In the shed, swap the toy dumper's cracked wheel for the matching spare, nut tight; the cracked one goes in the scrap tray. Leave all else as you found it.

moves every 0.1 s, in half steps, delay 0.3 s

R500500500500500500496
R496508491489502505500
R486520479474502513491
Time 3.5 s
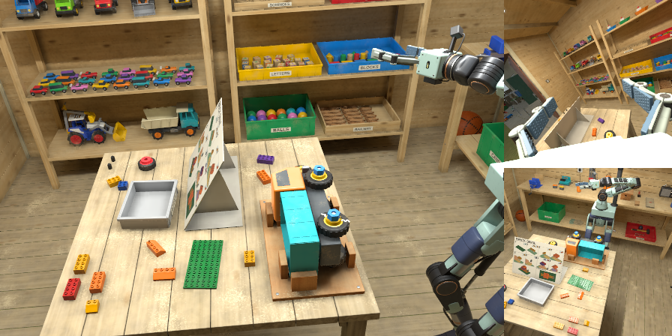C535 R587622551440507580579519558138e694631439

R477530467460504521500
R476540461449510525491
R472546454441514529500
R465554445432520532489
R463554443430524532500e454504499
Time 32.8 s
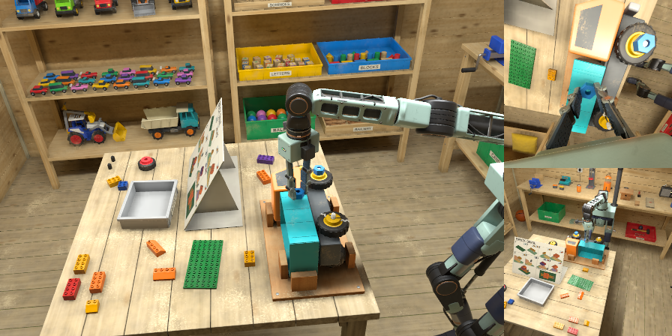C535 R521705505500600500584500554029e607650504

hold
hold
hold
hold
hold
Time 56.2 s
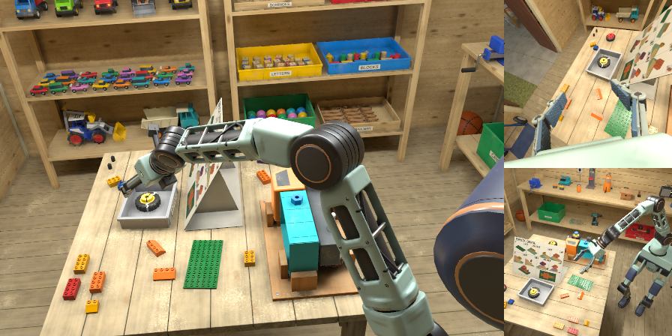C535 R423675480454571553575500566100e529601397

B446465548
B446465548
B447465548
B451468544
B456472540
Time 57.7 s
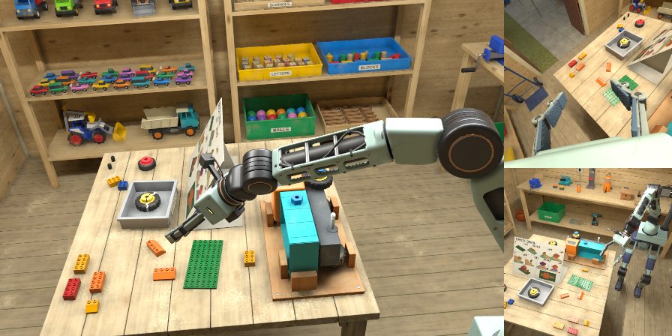C535 R453675445438571534548500588100e581601404

B462470502
B459468502
B456465502
B456465502
B455465502
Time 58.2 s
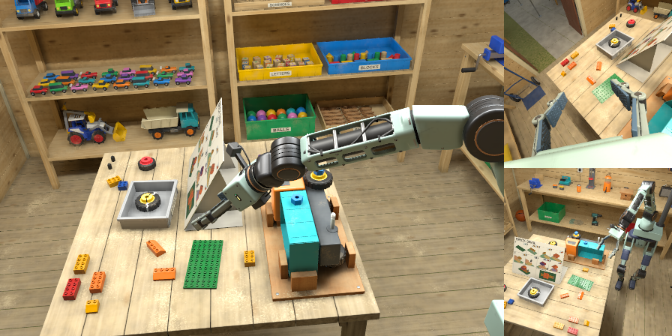C535 R471675457438571533547500588100e600601417

B455465503
B457466503
B461468502
B465472501
B469476501
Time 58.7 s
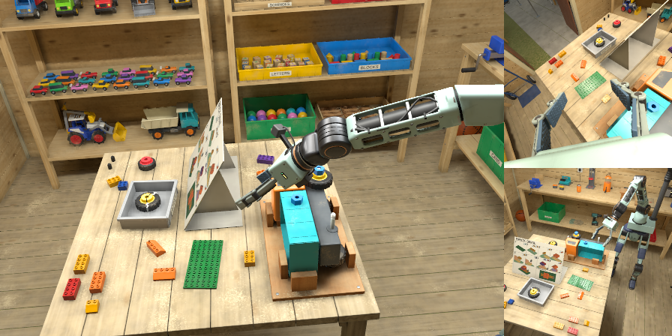C535 R495675474437571533547500589100e624601436

B475480502
B481485501
B488490501
B494496500
B499498500
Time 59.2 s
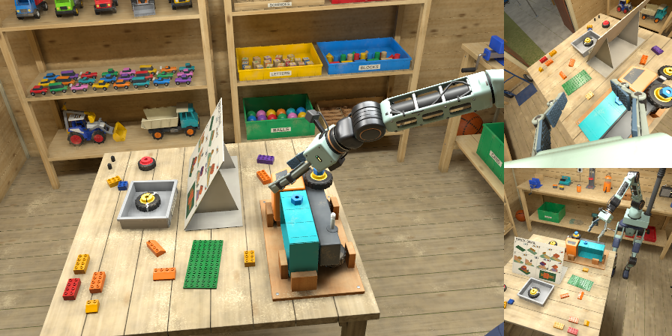C535 R513675487437571532546500589100e640601448

B501496500
B501491500
B500486500
B500482500
B500479500
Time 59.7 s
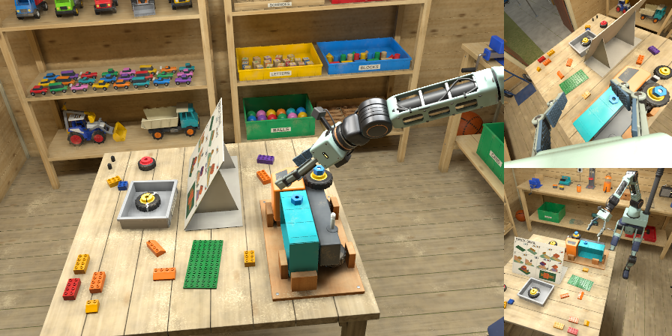C535 R514675489437571532546500589100e642601451

B500476500
B500473501
B501470501
B501467500
B501465500
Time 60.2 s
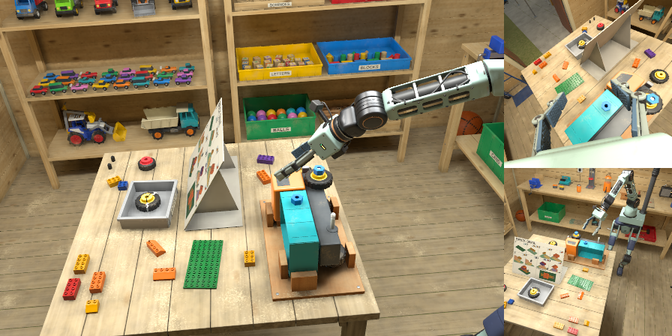C535 R514675500437571532546500589100e642601463

B501465500
B501464501
B501463501
B501462500
B500463500
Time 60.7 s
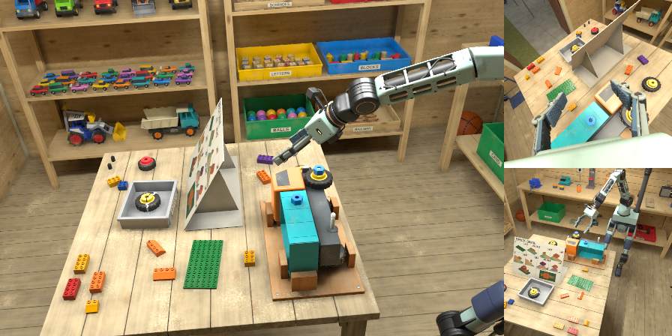C535 R514675519437571532546500589100e641601482

B500462500
B501464501
B501466501
B501468500
B501471500
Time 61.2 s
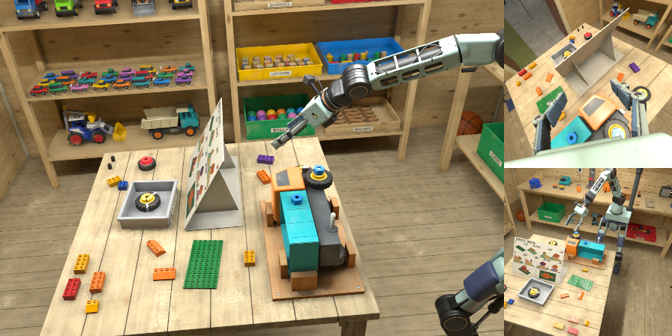C535 R514675539437571532546500589100e641601502

B501474500
B500476500
B500480500
B500484501
B501487500
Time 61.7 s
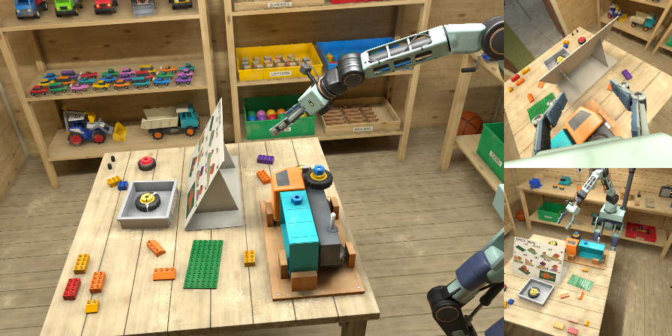C535 R513675555437571532546500589100e640601518

B501491500
hold
hold
hold
hold
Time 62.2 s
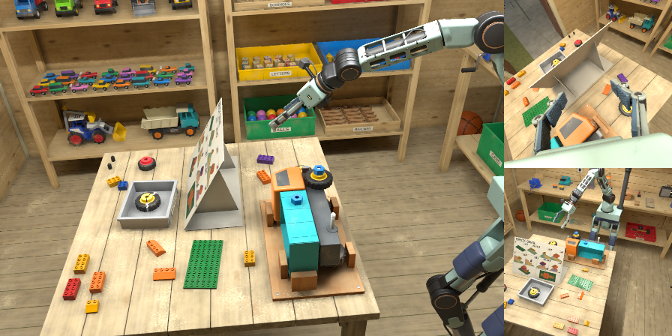C535 R513675563437571532545500589100e640601524

hold
R506514511500500500503
R515532524499498498507
R524554544
R533572556499496498500
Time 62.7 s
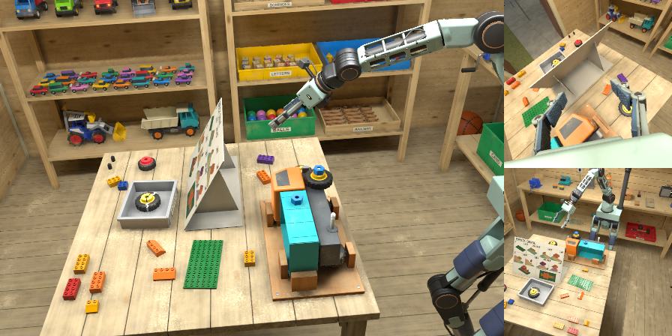C535 R513675562437571532545500589100e640601524

R538586559499496498500
R539592556497496499500
R540598554499496496500
R542602551499496496500
R540604545
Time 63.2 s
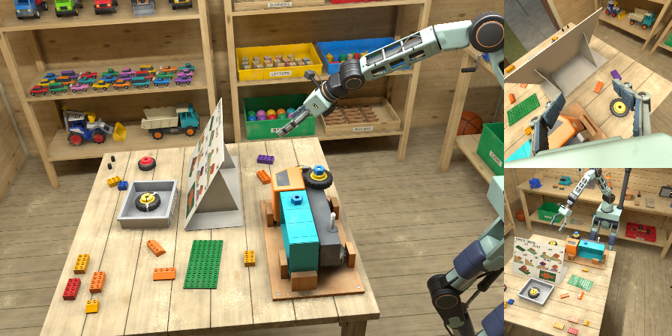C535 R521693575437572530543500590107e641605534

R536602542499498498500
R532600535
R530590530
R521568518
R515544514
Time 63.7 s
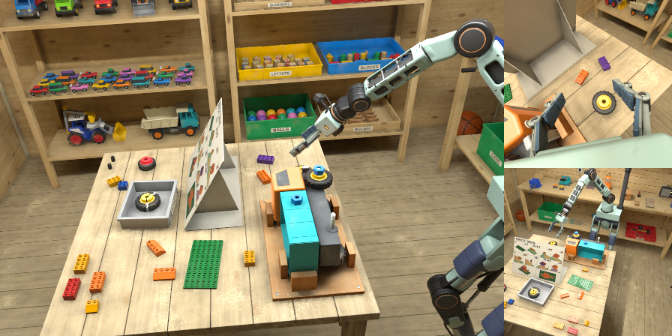C535 R531721588438574527540500592107e636614543

R506520506499500498500
hold
hold
R500500500
R500504500
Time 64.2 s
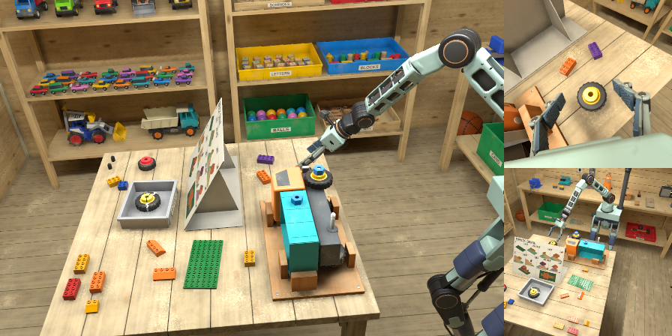C535 R535735593439574527540500592107e632619545

R497518503
R491536505
R487556507
R487566505
R491556503
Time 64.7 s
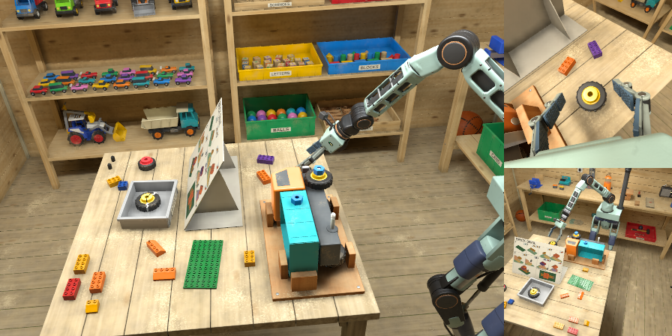C535 R534739593439575527540500592107e629622546

R498542501
R501520502
hold
hold
hold
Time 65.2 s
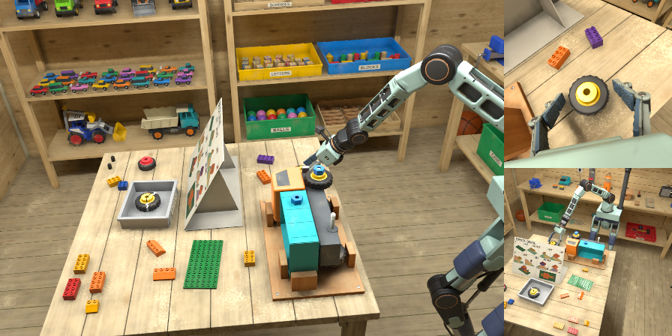C535 R533752594439574526540500592107e622631545

R502500499500500500466
hold
hold
hold
hold
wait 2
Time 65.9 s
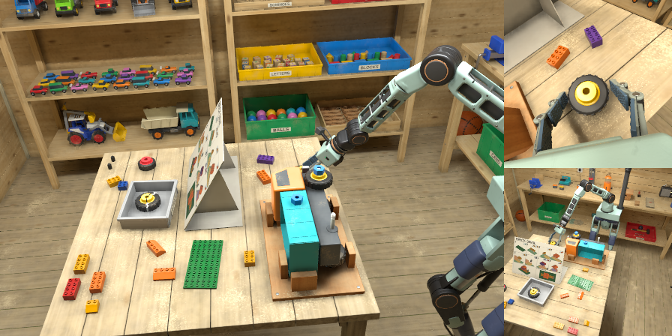C535 R533752594439574527540500592087e622631545

hold
R500478500
R497450497
R492418488500498500500
R486400473500496500500
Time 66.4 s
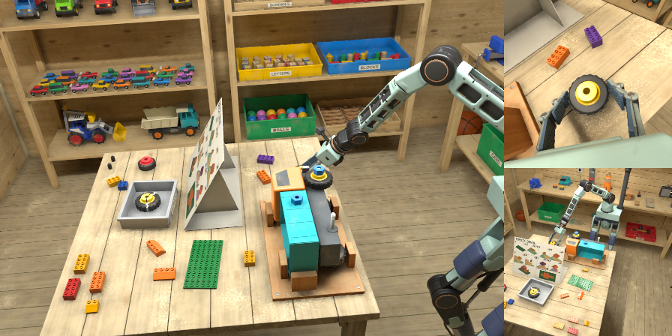C535 R533750594439574527540500592086e622630545

R474396452500490500500
R461400433500484500500
R454404423500482500500
R454406419498482501500
R458410413498482501500e526480501
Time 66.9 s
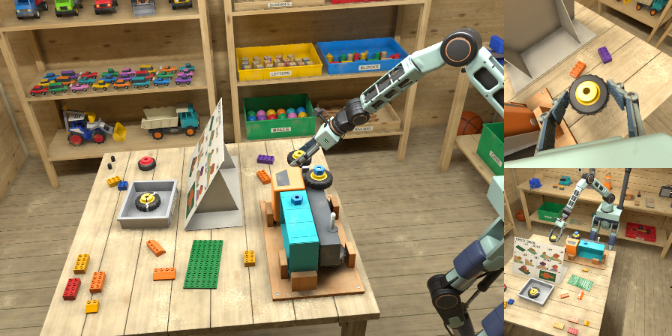C535 R527725584437574523534500594086e635616545

R463420409500480500500e518486498
R466428398500478500500e515490501
R473440389498476501500
R485460380498472501500e508496504
R496480374498470501500e506500504
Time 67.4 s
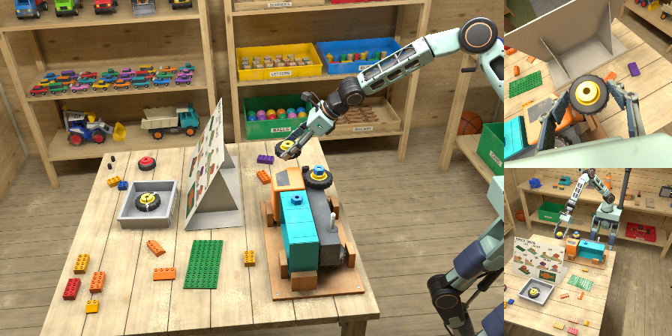C535 R516701559434575511516499599086e642611546

R507492370498470501500e504498499
R517498369500470500500e503500503
R531498372500472500500e507496502
R542496379498472501500e514486493
R556488382498476501500e525474481
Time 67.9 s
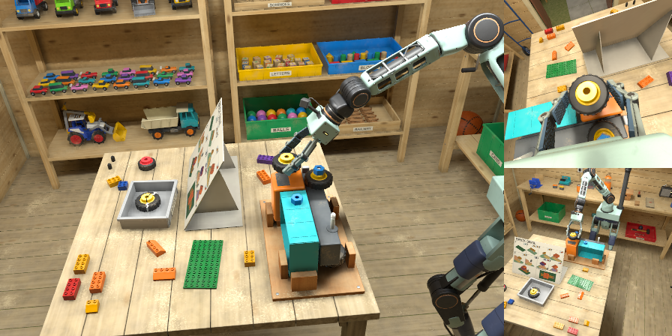C535 R517695524434574493489500599086e643610545

R569482389499480498500e534464471
R578478398499484498500e542464474
R577480411499484498500e541476490
R562502431499486498500e528482488
R546526450497490499500e510486480
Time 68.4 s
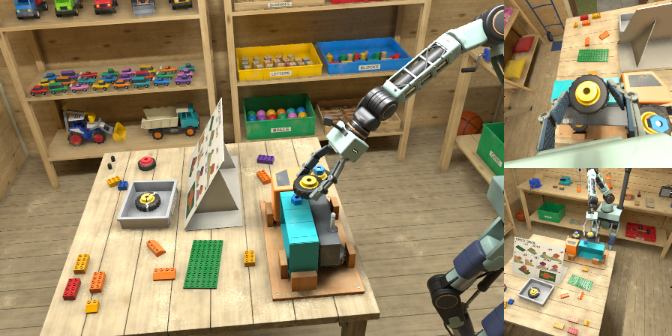C535 R533691493436574480469500595086e651601538

R522540473e494492477
R506540494e484498478
R500526500e487500488
Re496500495
hold
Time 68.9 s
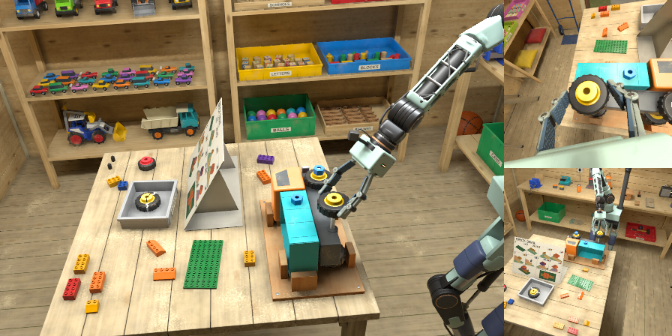C535 R544697481438574474462500593086e654598532

hold
hold
R501504502
R501510504
R503512503
R503510503
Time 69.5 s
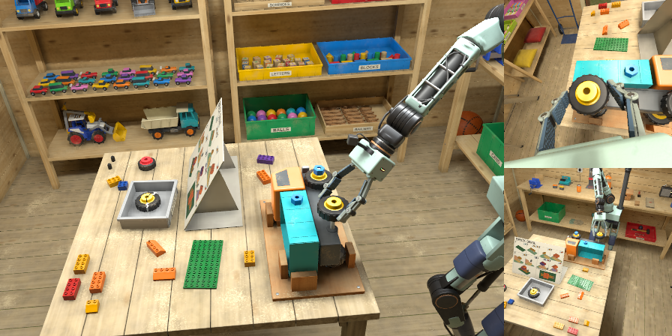C535 R544698481438574474462501593086e653598531

R501510502
R500512500
R500512500
R500506500
hold
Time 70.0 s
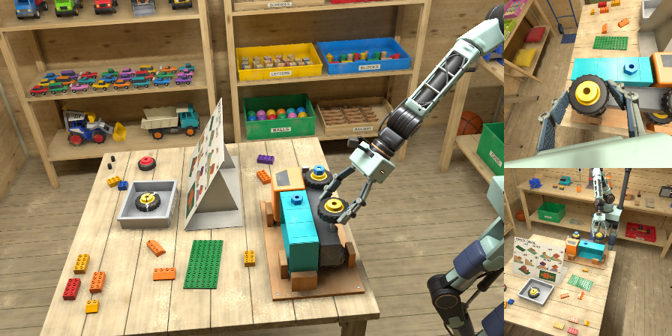C535 R544701482438574474462501593086e652597529

hold
R500514500
R500528500
R499538498
R502540499
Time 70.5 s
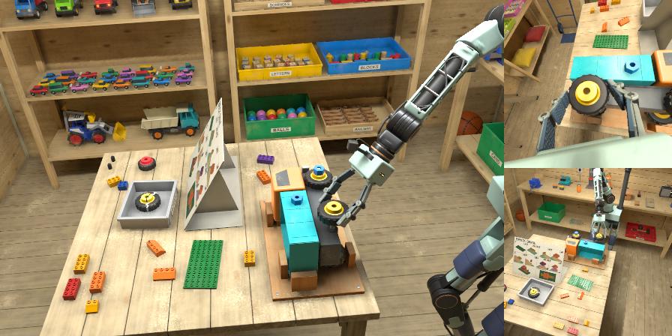C535 R544703482438574474462501593086e651597527

R502534499
R500526500502502499513
R500514500
R501506502500500500500
hold
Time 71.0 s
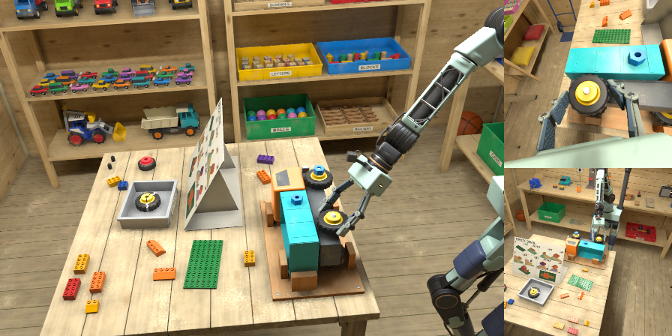C535 R544713482438574474462501593087e645596513

hold
hold
R500482500499504498500
R500462500500510494500
R497450503499512492500
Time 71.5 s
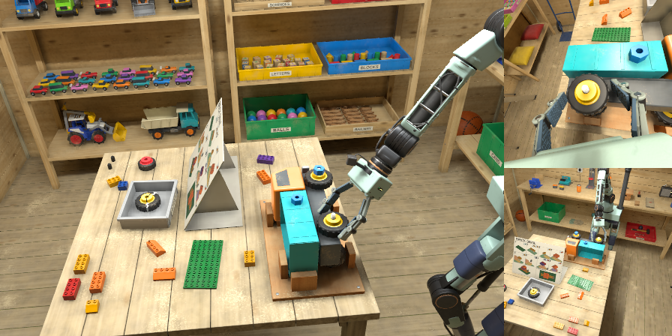C535 R544714482438574474462501593099e644596513

R493446509497514492500
R490442508495514493500
R492448503497516491494
R487466511494528483500
R479480518491540476489
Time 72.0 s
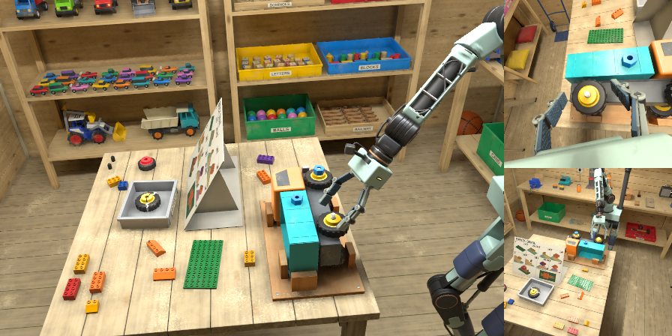C535 R543703484440578480473503596099e651597529

R472490523492546471500
R470496528492546473491
R468500530492546473500
R467500533492548473491
R467500533492548473500
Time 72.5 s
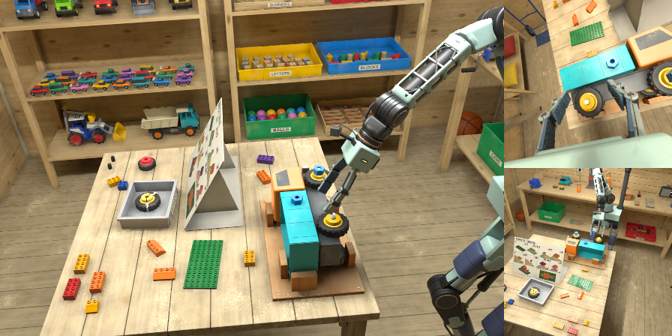C535 R538695488453588493507512599085e643601528

R465500534492548473491
R465500532492546473500
R466498531492546473493
R468498528495542474500
R473498525496536478497
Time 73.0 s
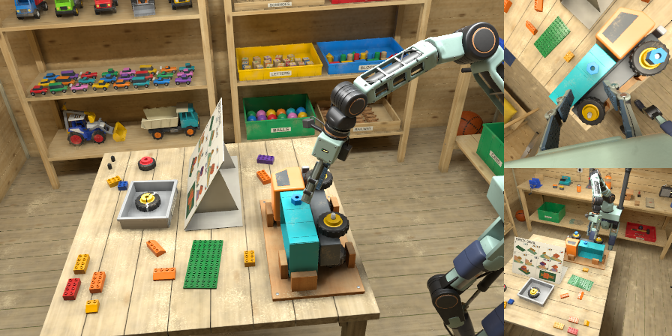C535 R529695497477597501553511584064e624614525

R480498520497528484500
R486500514497520491500
R493498509499512496500
hold
hold
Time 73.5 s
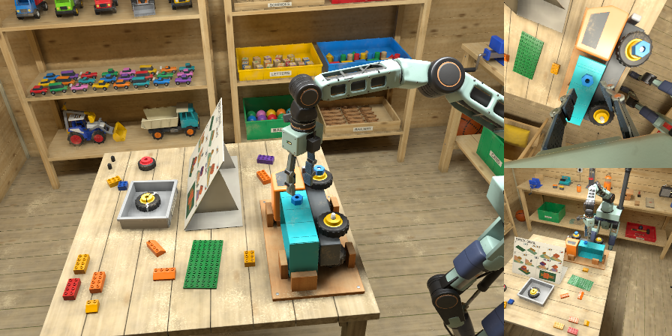C535 R522695504499600500579501561056e609631517

hold
R498514501500500500494
R499530503500500500489
R499544503
R499546503
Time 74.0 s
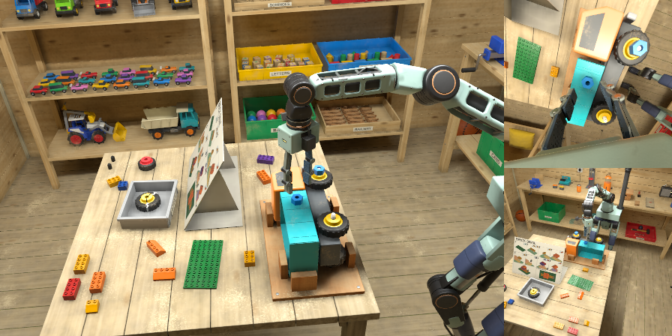C535 R521695504499600500581501559056e608632517

R499542503
R499530503
R500514500
hold
R500500500
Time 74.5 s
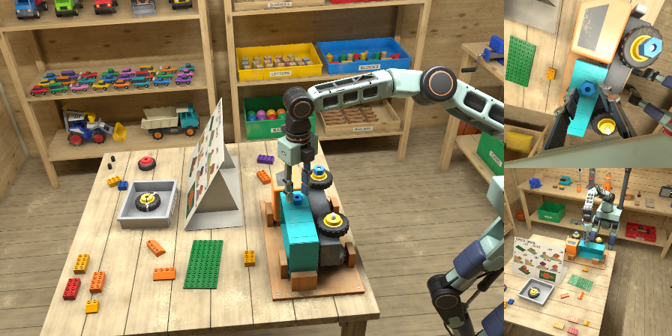C535 R521706505500600500581500559045e608634519

hold
R500500500500500500460
R499500498500500500460
R500500500500500500460
R500500500500500500466
hold
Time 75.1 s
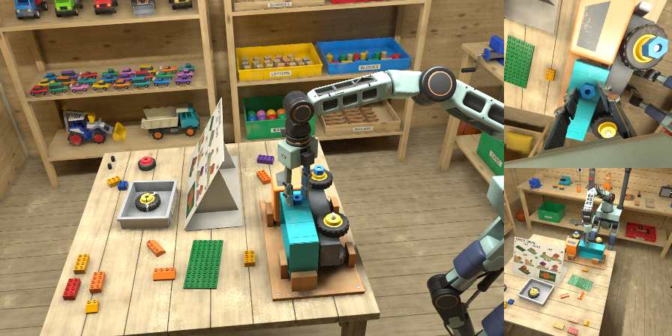C535 R521708505500600500581501558039e608634519

hold
hold
hold
R500480500
R502456499500498500500
R509440490500490500500
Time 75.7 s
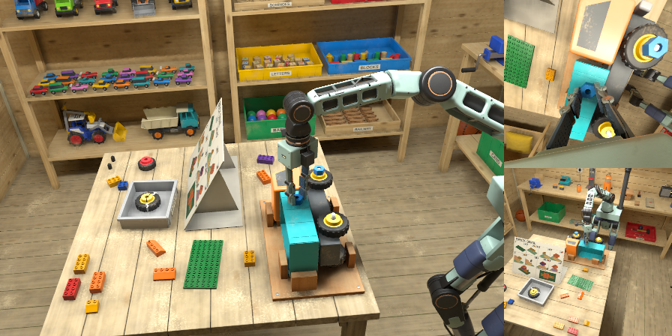C535 R521708505500600500581501558029e608634519

R519440481502480499500
R524460477502466499500
R525482476500452500500
R527496475499444498500e517482519
R530498470499444498500
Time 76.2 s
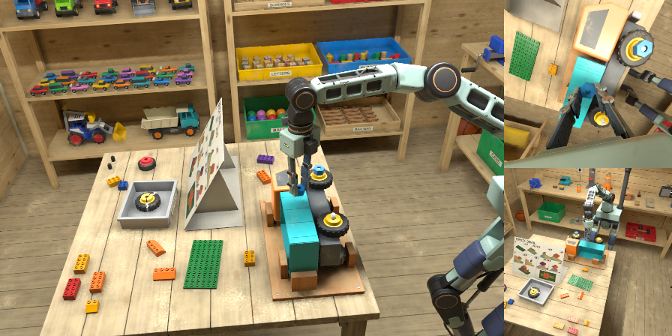C535 R523695502499600500574500567029e611628517

R533500467499444498500
R533500467497444499500
R533500467497444499500
R533500467499444498500
R533500467500446500500
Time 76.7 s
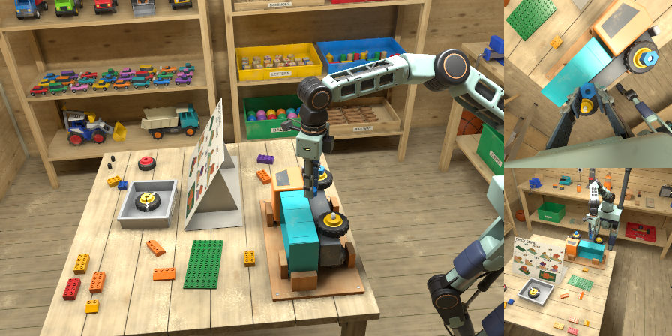C535 R531694494500600500531500595029e616622521

R531502468500446500500
R527502475499452498500
R520508480499458498500
R512520487500476500500
R507528491498492501500
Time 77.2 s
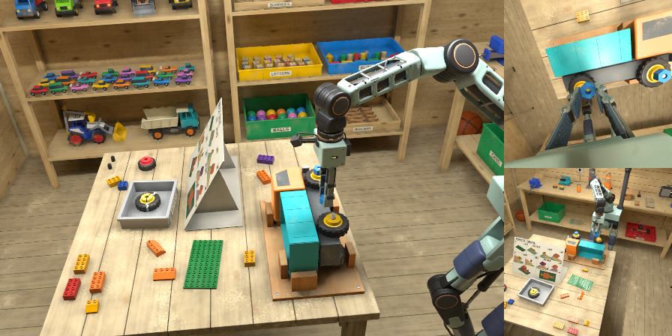C535 R540694485500600500479500598029e620618523

R505520496
R502508499
hold
hold
R500502500
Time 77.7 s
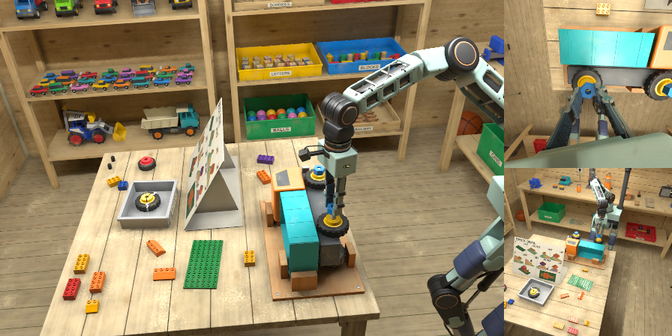C535 R543699483500600499464501593029e620618525

R501506497
R502510495
R503512497
R502510499
R500510500
R500508500
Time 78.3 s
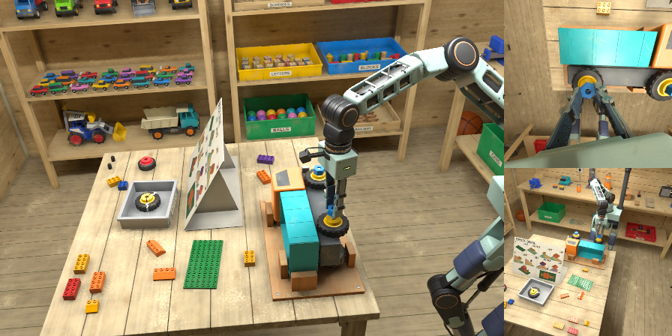C535 R544700482500600499464501593029e620619525

R500500500
hold
hold
hold
hold
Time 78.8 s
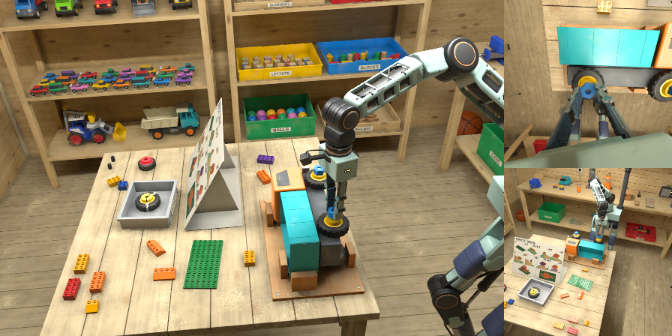C535 R544701482500600499464501593029e620619525

hold
R499502498502546499500
R500502500502592499500
R500502500500608500500
R500502500502610499500
R500502500501612497500
R500502500499610498500
